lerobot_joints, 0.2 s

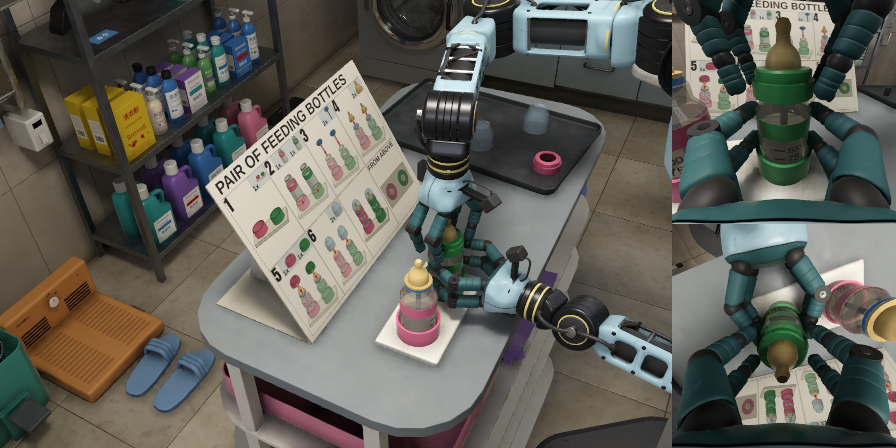R joints 82 45 -85 112 85 -91 32, 433 -146 122, 0 0 -100, 84 55 0, 54, tips 19 -35 131, 19 35 131, -19 36 131, -19 -36 131. L joints -3 7 -48 99 -20 -2 112, 427 -143 71, 67 -74 0, -74 -67 0, 48, tips 19 32 130, 19 -33 131, -19 -33 131, -19 32 131. Torso joints 747. Base. Camera 680 620 832, -8 -76 -64, -98 16 -7
{"right_j1.pos": 82.0, "right_j2.pos": 45.4, "right_j3.pos": -84.9, "right_j4.pos": 111.5, "right_j5.pos": 84.6, "right_j6.pos": -91.3, "right_j7.pos": 32.4, "right_grip.pos": 49, "right_thumb_x.pos": 18.6, "right_thumb_y.pos": -35.3, "right_thumb_z.pos": 130.9, "right_index_x.pos": 18.6, "right_index_y.pos": 35.2, "right_index_z.pos": 130.9, "right_middle_x.pos": -18.6, "right_middle_y.pos": 36.0, "right_middle_z.pos": 130.8, "right_ring_x.pos": -18.6, "right_ring_y.pos": -36.1, "right_ring_z.pos": 131.1, "left_j1.pos": -3.1, "left_j2.pos": 6.8, "left_j3.pos": -48.0, "left_j4.pos": 98.9, "left_j5.pos": -19.9, "left_j6.pos": -1.8, "left_j7.pos": 112.1, "left_grip.pos": 43, "left_thumb_x.pos": 18.6, "left_thumb_y.pos": 31.5, "left_thumb_z.pos": 130.4, "left_index_x.pos": 18.6, "left_index_y.pos": -33.1, "left_index_z.pos": 131.0, "left_middle_x.pos": -18.6, "left_middle_y.pos": -32.9, "left_middle_z.pos": 131.1, "left_ring_x.pos": -18.6, "left_ring_y.pos": 31.8, "left_ring_z.pos": 130.9, "t1.pos": 747.1, "forward.pos": 0.0, "left.pos": 0.0, "turn_left.pos": 0.0}

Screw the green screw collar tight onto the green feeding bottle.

{"right_j1.pos": 82.2, "right_j2.pos": 45.5, "right_j3.pos": -85.2, "right_j4.pos": 111.4, "right_j5.pos": 84.9, "right_j6.pos": -91.3, "right_j7.pos": -3.3, "right_grip.pos": 49, "right_thumb_x.pos": 18.7, "right_thumb_y.pos": -35.7, "right_thumb_z.pos": 130.7, "right_index_x.pos": 18.6, "right_index_y.pos": 35.5, "right_index_z.pos": 130.9, "right_middle_x.pos": -18.6, "right_middle_y.pos": 35.6, "right_middle_z.pos": 130.8, "right_ring_x.pos": -18.6, "right_ring_y.pos": -36.1, "right_ring_z.pos": 131.1, "left_j1.pos": -3.2, "left_j2.pos": 6.8, "left_j3.pos": -48.0, "left_j4.pos": 98.9, "left_j5.pos": -19.9, "left_j6.pos": -1.8, "left_j7.pos": 112.1, "left_grip.pos": 30, "left_thumb_x.pos": 18.6, "left_thumb_y.pos": 10.7, "left_thumb_z.pos": 124.9, "left_index_x.pos": 18.6, "left_index_y.pos": -0.9, "left_index_z.pos": 120.3, "left_middle_x.pos": -18.6, "left_middle_y.pos": -0.9, "left_middle_z.pos": 120.3, "left_ring_x.pos": -18.6, "left_ring_y.pos": 1.0, "left_ring_z.pos": 121.2, "t1.pos": 747.3, "forward.pos": 0.0, "left.pos": 0.0, "turn_left.pos": 0.0}
